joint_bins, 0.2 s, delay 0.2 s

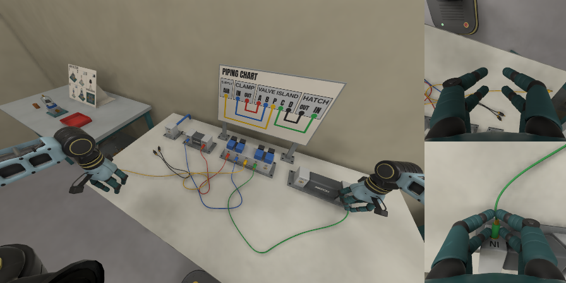R joints 67 69 -84 74 87 -74 -76, 477 -478 54, -2 1 -100, 14 99 0, 0, tips 19 -8 129, 19 8 129, -19 13 131, -19 -14 130. L joints 69 102 -78 125 88 -80 -67, 332 420 156, 0 0 -100, 0 100 0, 23, tips 19 20 131, 19 -20 131, -19 -20 131, -19 19 131. Torso joints 775. Base. Head 11 43. Camera 134 16 631, 72 14 -68, 19 -98 0

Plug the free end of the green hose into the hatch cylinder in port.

133 135 131 139 128 120 132 55 128 128 128 128 126 128 128 127 129 128 129 128 128 128 128 128 128 128 128 52 128 128 128 128 128 128 128 128 128 128 128 128 128 128 128 128 128 128
